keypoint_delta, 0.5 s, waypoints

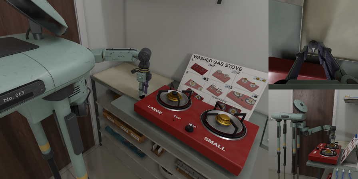R 69 560 870, 0 100 0, 53 0 85, 32. Base. Camera 1459, 1 53 85, 100 -3 0

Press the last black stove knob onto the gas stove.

R500514500518501527484501473 B500500500
